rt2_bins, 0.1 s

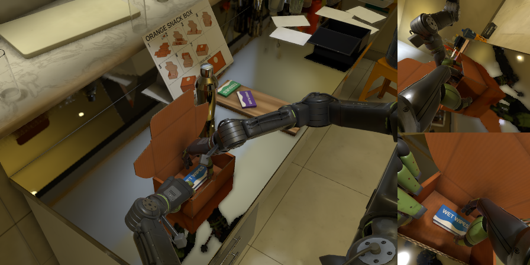R 571 -12 46, 0 0 -100, 100 -5 0, 63, tips 15 8 125, 24 85 126, 6 85 125, -10 41 62, -22 39 56. L 538 121 56, 29 -36 -89, 17 93 -32, 33, tips 15 -23 125, 24 -71 126, 6 -71 125, -10 -40 67, -21 -39 60. Base. Camera 115 620 911, 43 -60 -67, -82 -58 -1

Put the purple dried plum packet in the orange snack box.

0 126 126 146 128 128 129 90 128 128 128 128 128 128 128 128 128 128 128 128 128 128 128 128 128 128 128 128 128 167 128 128 128 128 128 128 128 128 128 128 128 128 128 128 128 128 128 128
